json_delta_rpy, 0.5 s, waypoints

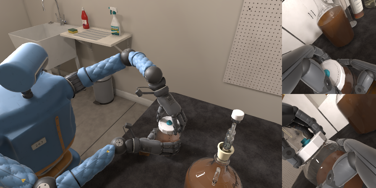R 680 265 76, 21 96 -17, 98 -21 -1, 96, tips 18 -7 122, 30 115 116, 6 113 121, -19 115 116. L 687 254 155, -1 0 -100, -97 23 1, 81, tips 17 3 124, 28 -92 126, 6 -96 124, -17 -91 121. Camera 901 -296 722, -44 69 -57, 85 52 -2

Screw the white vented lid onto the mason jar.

{"right": {"position": {"x": 0.2, "y": -0.5, "z": -3.2}, "rotation": {"roll": 0.1, "pitch": 0.4, "yaw": 0.0}, "grip": 0.94, "thumb": {"thumb_x": -1.0, "thumb_y": 25.0, "thumb_z": 2.0}, "index": {"index_x": 0.3, "index_y": -9.2, "index_z": 3.9}, "middle": {"middle_x": 0.0, "middle_y": -14.0, "middle_z": 3.3}, "ring": {"ring_x": 0.0, "ring_y": -2.9, "ring_z": 1.0}}, "left": {"position": {"x": -0.3, "y": -2.6, "z": -6.9}, "rotation": {"roll": 0.2, "pitch": -0.5, "yaw": -8.8}, "grip": 0.68, "thumb": {"thumb_x": 3.0, "thumb_y": -36.9, "thumb_z": -0.8}, "index": {"index_x": -1.0, "index_y": 13.9, "index_z": 1.1}, "middle": {"middle_x": 0.0, "middle_y": 14.2, "middle_z": -0.2}, "ring": {"ring_x": 0.0, "ring_y": 3.6, "ring_z": 0.0}}}
